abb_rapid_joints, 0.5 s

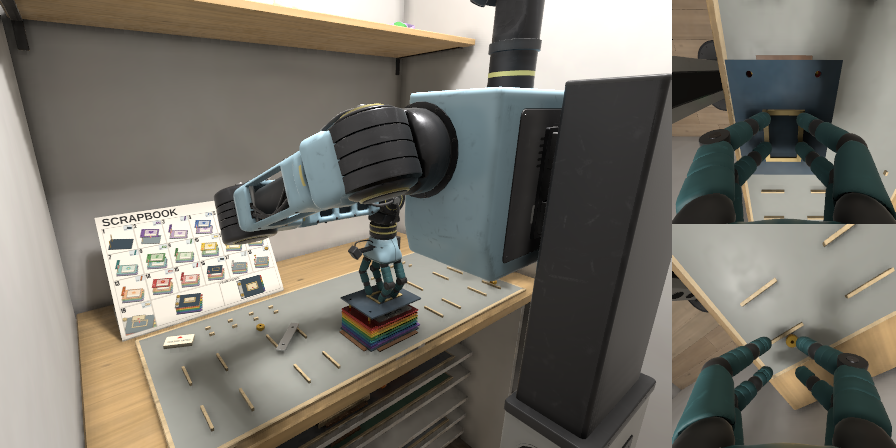R joints 77 105 -111 125 -108 61 -123, 273 -421 75, -1 1 -100, 85 -53 -1, 25, tips 19 -20 131, 19 20 131, -19 21 131, -19 -21 131. L joints 65 20 -92 116 -116 91 96, 306 -1 109, 0 0 -100, 100 0 0, 26, tips 18 21 131, 19 -22 132, -19 -22 132, -19 21 132. Torso joints 744. Base. Camera -256 520 501, 78 -55 -29, -58 -81 -1
T_ROB_R: MoveAbsJ [76.8,104.7,-111.1,125.5,-107.6,61.0,-123.2], vmax, fine, tool0;
T_ROB_R: g_MoveTo 24.7;
T_ROB_R: Set_thumb [18.6,-20.4,131.4];
T_ROB_R: Set_index [18.6,20.4,131.3];
T_ROB_R: Set_middle [-18.6,20.6,130.7];
T_ROB_R: Set_ring [-18.6,-20.6,130.9];
T_ROB_L: MoveAbsJ [65.3,20.4,-92.4,116.2,-115.8,90.6,96.2], vmax, fine, tool0;
T_ROB_L: g_MoveTo 26.3;
T_ROB_L: Set_thumb [18.5,20.7,131.2];
T_ROB_L: Set_index [18.6,-21.8,131.8];
T_ROB_L: Set_middle [-18.6,-21.6,131.9];
T_ROB_L: Set_ring [-18.6,20.8,131.7];
Set_torso [744.2];
Set_base [0.0,0.0,0.0];

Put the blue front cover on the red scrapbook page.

T_ROB_R: MoveAbsJ [77.4,106.0,-111.9,122.4,-106.4,59.7,-130.6], vmax, fine, tool0;
T_ROB_R: g_MoveTo 25.1;
T_ROB_R: Set_thumb [18.5,-20.5,130.8];
T_ROB_R: Set_index [18.6,20.5,131.0];
T_ROB_R: Set_middle [-18.6,21.5,131.1];
T_ROB_R: Set_ring [-18.6,-20.8,131.3];
T_ROB_L: MoveAbsJ [65.2,20.4,-92.5,116.1,-115.9,90.4,96.1], vmax, fine, tool0;
T_ROB_L: g_MoveTo 11.3;
T_ROB_L: Set_thumb [18.5,-5.2,119.3];
T_ROB_L: Set_index [18.6,15.4,110.7];
T_ROB_L: Set_middle [-18.6,15.6,110.7];
T_ROB_L: Set_ring [-18.6,-15.1,111.7];
Set_torso [745.6];
Set_base [0.1,0.0,0.0];
